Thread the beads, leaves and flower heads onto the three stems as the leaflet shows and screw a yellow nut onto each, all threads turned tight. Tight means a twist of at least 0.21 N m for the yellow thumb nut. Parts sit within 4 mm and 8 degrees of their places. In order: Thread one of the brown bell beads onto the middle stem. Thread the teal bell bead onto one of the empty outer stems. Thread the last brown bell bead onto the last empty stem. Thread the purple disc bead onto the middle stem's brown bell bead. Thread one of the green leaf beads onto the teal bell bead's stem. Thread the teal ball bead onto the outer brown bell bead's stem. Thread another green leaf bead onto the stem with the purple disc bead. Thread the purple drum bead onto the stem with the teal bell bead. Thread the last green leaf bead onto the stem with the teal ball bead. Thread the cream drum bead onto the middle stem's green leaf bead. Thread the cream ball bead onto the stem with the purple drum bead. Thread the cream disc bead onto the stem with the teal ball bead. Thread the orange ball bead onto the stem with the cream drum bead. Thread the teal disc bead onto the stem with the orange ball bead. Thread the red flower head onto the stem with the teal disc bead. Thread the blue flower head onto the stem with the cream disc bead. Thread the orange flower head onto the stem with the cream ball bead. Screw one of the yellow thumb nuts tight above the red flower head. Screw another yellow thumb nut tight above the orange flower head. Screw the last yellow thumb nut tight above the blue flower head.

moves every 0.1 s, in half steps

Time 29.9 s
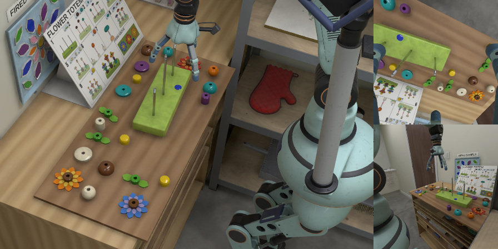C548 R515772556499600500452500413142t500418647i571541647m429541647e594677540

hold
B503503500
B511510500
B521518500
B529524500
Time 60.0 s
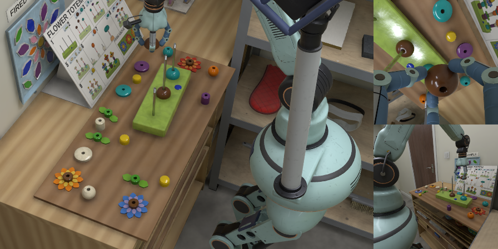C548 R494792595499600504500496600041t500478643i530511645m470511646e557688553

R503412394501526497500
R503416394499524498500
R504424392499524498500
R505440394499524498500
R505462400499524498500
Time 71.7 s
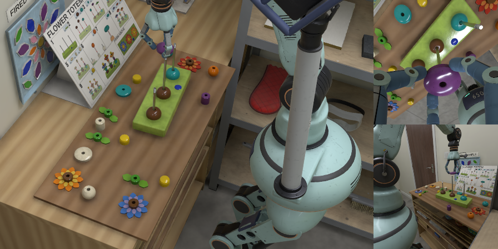C548 R502782581504600500599496491044t500477643i532511645m468512646e566680544

hold
R500500500
R500500500
Rt500492500
Rt500488503i489499498m511497498
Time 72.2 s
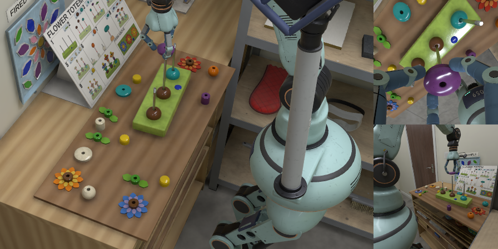C548 R502783580505600500599495490047t500473643i532511645m468512646e567680544

Rt500488503
Rt500488502
Rt500488501
Rt500488501m511498497
Rt500491501i488498497
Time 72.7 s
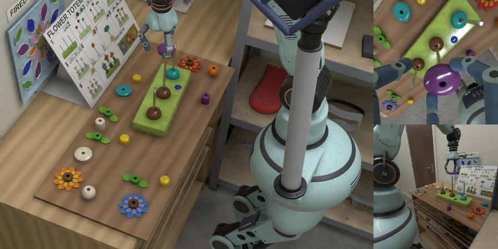C548 R502783580505600500599495490060t500454646i532511646m468512646e567680544

Rt500493501
Rt500495501
hold
hold
hold
R502508499
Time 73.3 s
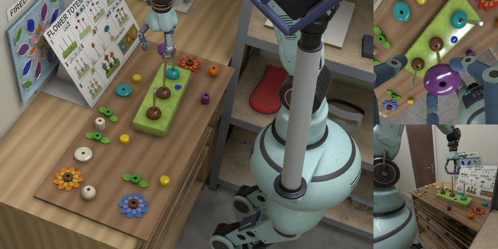C548 R502783580505600500599495490064t500448648i532511646m468512646e567680544

R504518499
R504522499
R500522500
R500526500499500496500
R497532499500500492500
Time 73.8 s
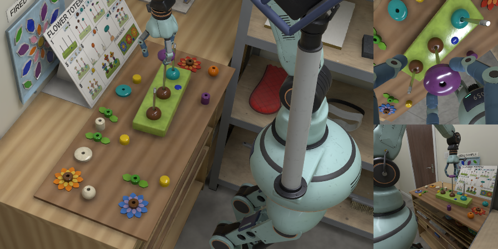C548 R503789580507600499599493490064t500448648i532511646m468512646e564682545

R496544499498500482500
R496554501498500473500
R496558501496500468500
R496558499496500468500
R497558499497500471500
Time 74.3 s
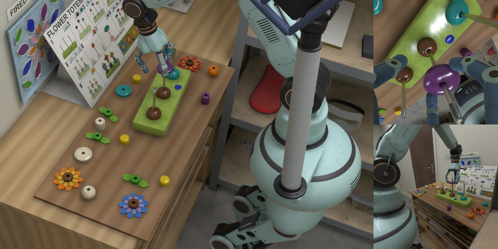C548 R502804580533594497594467491064t500448648i532510645m468511646e547693551

R498558501499500477500
R500558500498500488500
R500556500
R502556499500500500500
R502552499
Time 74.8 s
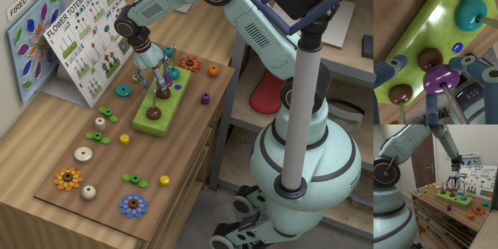C548 R503820580541591496591459491064t500448648i532510645m468511646e537704555

R500538500
R500522500
R500508500
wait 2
Rt500497500i491499498m508499498
Rt500499500i497500499m503500499
R500498500i501501500m499501500
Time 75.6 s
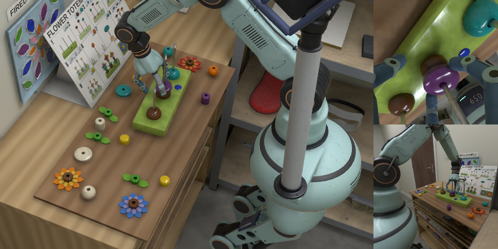C548 R502824580540591496591460491066t500446648i533510645m467511646e535707556

R499494498t500498500i503502500m497502500
R497484499t500495500i504503500m496503500
R494472500500498500500t500488500i519516501m481515501
R481456500501490502500t500492499i516516501m484515501
R471446494501478504500t500499499
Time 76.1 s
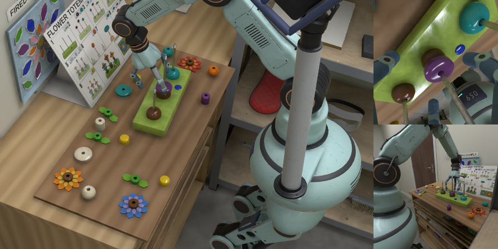C548 R500816580539592498592461496099t500437647i549524647m451525647e536705555

R472452469500456506500t500505499i503506500m497506500
R477468440497432511500i501503500
R484488413496416514500i500502500
R488504395494408514500
R490514388490404514500
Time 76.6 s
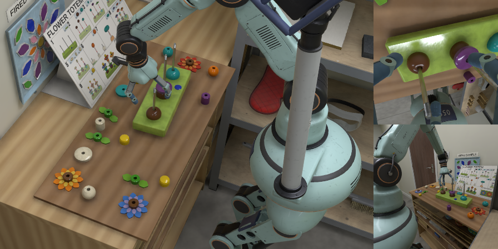C548 R494812559522596518575471560100t500442647i550529647m450529647e542694540

R490520388487404512500
R491524390486406509500
R491524390483404507500
R489526390482404503500
R489526390482404502500
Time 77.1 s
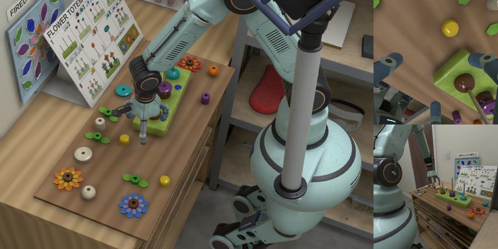C548 R491818529500599515497485599100t500442647i550529647m450529647e546690528

R490526392480404498500
R488526393482408495500
R487526397486420494500
R487524404487436493500
R491520423492460494500
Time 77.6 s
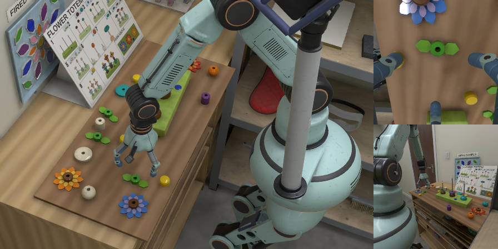C548 R489824503498600502433497574100t500442647i550529647m450529647e541694518

R492514448495482497500
R496508472
hold
hold
hold
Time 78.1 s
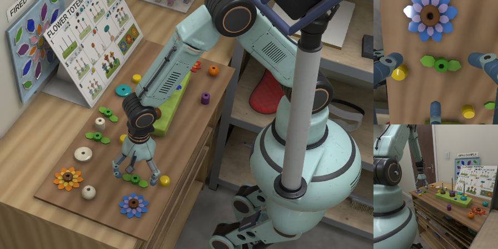C548 R488826495500600500427500569100t500442647i550529647m450529647e539696515

R498516501500502500500t500512500i490494500m510495500
R499534498500506500500
R499546498t500510500i490494500m510495500
R500546500t500507500i490494500m510494500
R500536500t500501500i498499500m501499500
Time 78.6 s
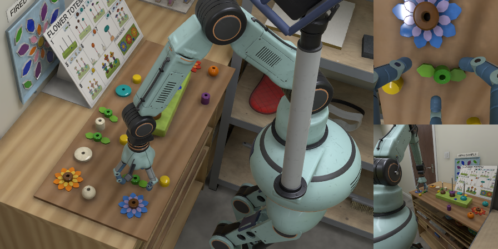C548 R488836495500600500429500570071t500455647i537521647m463522647e534701513

R500522500t500508499i489494498m510494498
R500510500t500504500i496498500m505497500
Rt500505500i496498500
Rt500504499i495498499m505497499
Rt500515496i482490494m518489493
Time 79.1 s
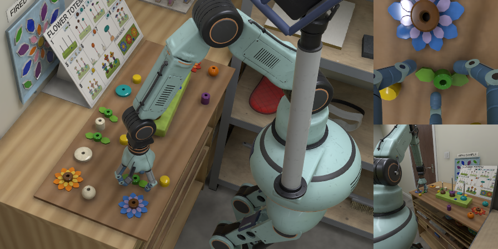C548 R488838495500600500429500570055t500463646i530517646m470517646e532703513

Rt500494501i492495501m508495500
Ri493496502m507496502
Rt500487502i493496502m507496502
Ri493496501m507496501
Ri493496501m508496501
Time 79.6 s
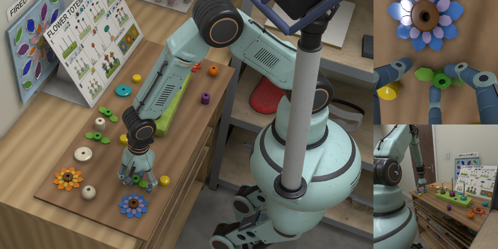C548 R488838495499600500429500570044t500455647i520510648m480510648e532703513

Ri492497501m508498501
Ri491498501m509499501
Ri489499500m511499500
Ri488498498m513499498
hold
hold
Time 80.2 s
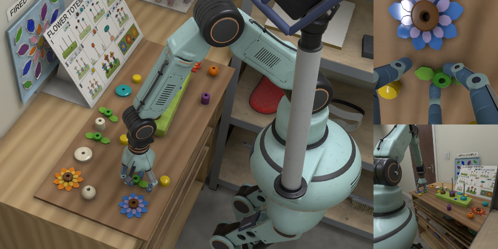C548 R488837495499600500429499570043t500455647i519509652m481510652e533703513

R501480504
R503452510
R508424531500494500500
R514408552500486500500
R518406572500476500500
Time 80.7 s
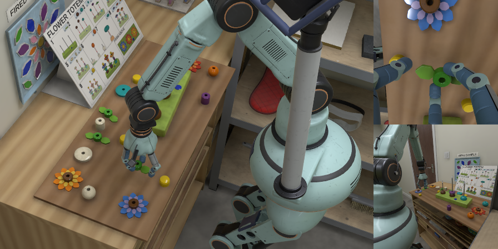C548 R489822502499600500426499567043t500455647i520510652m481510652e542693519

R522412583502464499500
R522416592502454499500
R523418595502446499500
R526420597502444499500
R524424599502444499500
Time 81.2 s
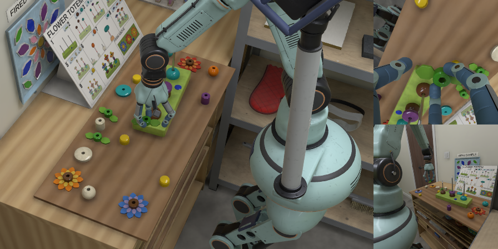C548 R495799526498600500404498529043t500455647i520510652m481510652e562680530

R526428603500444500500
R526434605500444500500
R526440611503442501500
R527448613503444501500
R530458616501444502500
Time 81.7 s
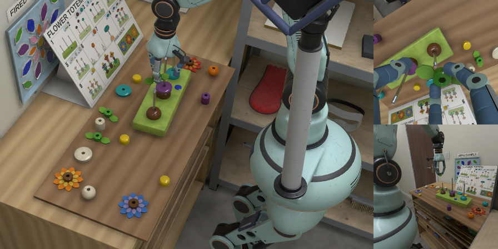C548 R502782555496600499403496477043t500455647i520510652m481510652e576676535

R529468621501444502500
R530480623502444499500
R530492625502444499500
R530504623500450500500
R529516621501458502500
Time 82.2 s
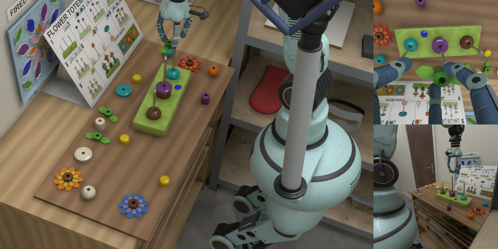C548 R510777588496600496427494432043t500455647i520510652m481510652e574677543

R525532601503470501500
R520544578502482499500
R512550545502492499500
R506546519
R502528506
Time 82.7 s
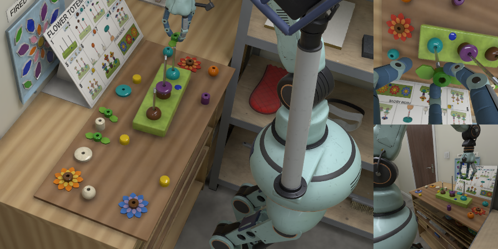C548 R515788606497600495438494422043t500455647i520510652m481510652e568682554

hold
hold
hold
R496506501500496500500
R494512502500492500500
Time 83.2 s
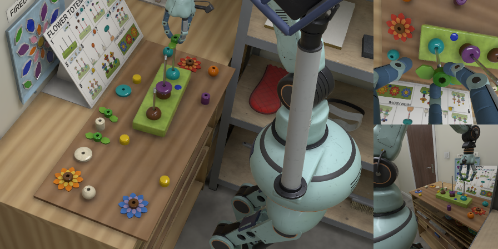C548 R514790606496600496439495421043t500455647i520510652m481510652e568683555

R496518501
R501522502
R501530502497500503500
R501540502490500507500
R501554504479500515500
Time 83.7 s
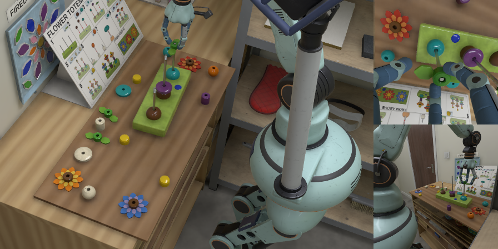C548 R514797606494600492441490420043t500455647i520509652m481509652e565685558

R504564505471500522500
R504568505467500527500
R504570505467502527500
R503570503477502520500
R500562500490500509500
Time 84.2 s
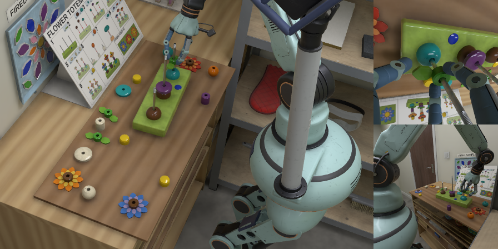C548 R514815607475591466446458427043t500455647i520509652m482509652e561697576

R499544498497500503500
R499524498
R500510500
hold
hold
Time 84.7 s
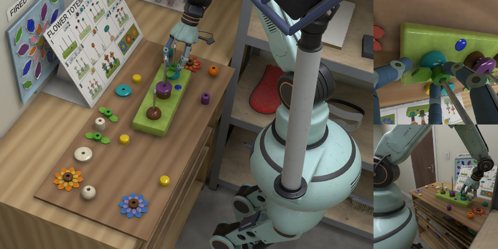C548 R514822607474590465447456428042t500455647i521509652m482509652e559701579

Ri491499498m508499498
R500500500i497500499m503500499
R500498500t500499500i501501500m499501500
R500494500t500496500i502502499m497502499
R504484505t500494500i504503499m496503499
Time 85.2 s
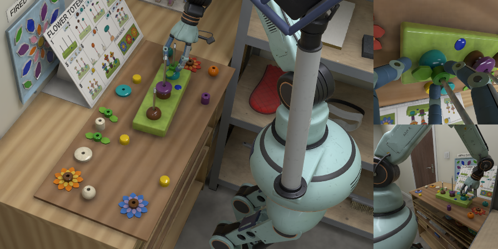C548 R514821607474590465447456428047t500453647i523510652m480510651e560700579

R508474512501500497500t500484500i518513495m480513495
R510470532510502491500t500473500i529519495m469519495
R506472555519504486500t500480500i526517496m472517496
R493486578525504480500i515510498m484510498
R478506593530506476500t500502499i505504499
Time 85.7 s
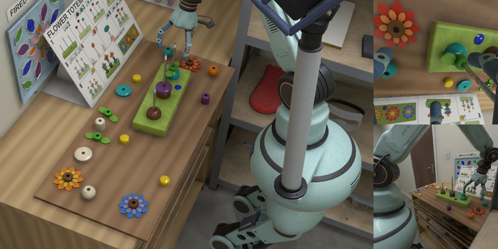C548 R515815621484597479440474424110t500428647i550529647m450529647e561699577

R469532597532506473500t500507500m499501500
R470550591532506475500t500509500
R475550568524504482500t500509500
R483540547514502490500t500508500
R493524523507502496500i499500500
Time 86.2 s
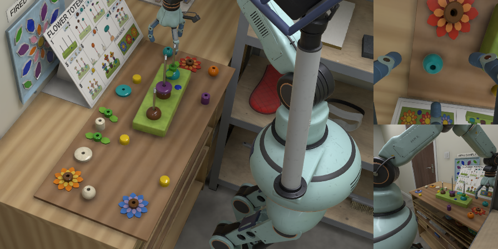C548 R509825640500600498435499424103t500440647i551529647m449530647e551712584

hold
hold
hold
R501518502t500504500i495497500m505497500
R501536504t500510500i490494500m510494500
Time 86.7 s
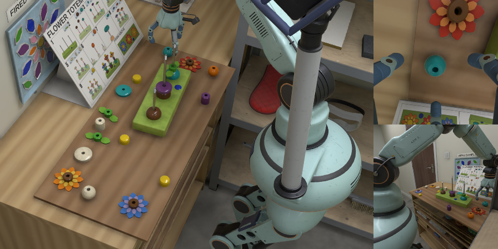C548 R509828641500600500435500424099t500443647i549529647m450529647e550714585

R501546502t500510500i490494500m510494500
R500546500t500508500i490494500m510494500
R500536500t500505500i490494500m510494500
R500522500t500511500i490494500m510494500
R500510500t500512500i496497500m505497500
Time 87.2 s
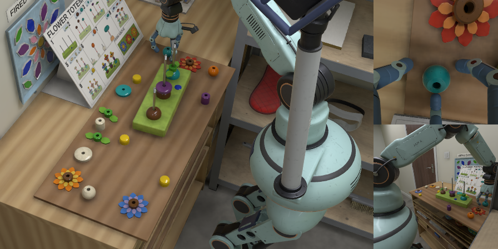C548 R509838642500600500435500424062t500459647i533519647m467519647e548720588

R500504500t500507500i495497500m504497500
Rt500505500m504498500
Rt500507498i490494497m510494497
Rt500506500i495497500m505497500
Rt500512500i490494500m510494500
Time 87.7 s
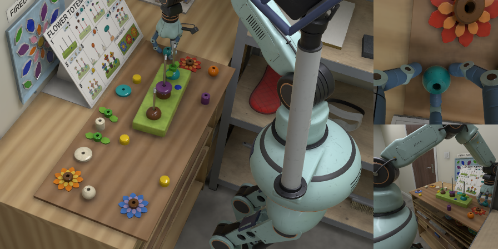C548 R509838642500600500435500424043t500470646i525514646m475515646e548720588

Rt500510501i492495501m508495501
Rt500509500i493496500m507496500
Rt500502498i496498498m504498498
Rt500505496i491495495m508496495
R500498500t500507496i489494494m510494494
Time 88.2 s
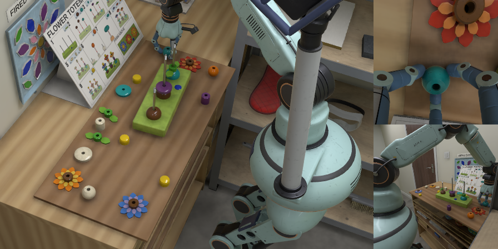C548 R509838642500600500435500424034t500475646i522512646m478512646e548720588

R500474500m510495495
R499444498i490495495
R500418494i491495496
R498402486
R495396470
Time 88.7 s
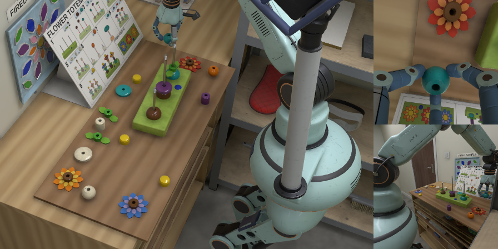C548 R509819639500600500435500424034t500475646i522512646m478512646e551710582

R491396450
R489400430
R487404416
R486408406
R486414402
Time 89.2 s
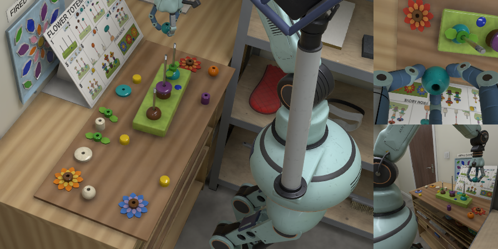C548 R506793618500600501435500424034t500475646i522512646m478512646e559692564

R485418398
R484424394
R482430388
R481436384
R480448383
